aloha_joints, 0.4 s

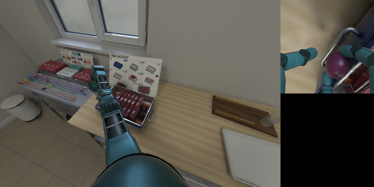R joints -25 61 48 25 -82 140, 617 297 63, -4 -6 -100, -37 -93 7, 48, tips 0 -28 151, 30 17 152, -30 17 152. Torso joints 545. Base. Head 0 47. Camera 110 1 639, 68 0 -73, 0 -100 0
[-0.437, 1.071, 0.831, 0.432, -1.436, 2.440, 0.32, 0.000, -0.028, 0.151, 0.030, 0.017, 0.152, -0.030, 0.017, 0.152, 0.545, 0.000, 0.000, 0.000, -0.001, 0.821]

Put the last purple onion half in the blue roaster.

[-0.436, 1.070, 0.846, 0.433, -1.451, 2.442, 0.21, 0.000, -0.025, 0.150, 0.019, 0.011, 0.149, -0.020, 0.011, 0.149, 0.545, 0.000, 0.000, 0.000, -0.001, 0.822]
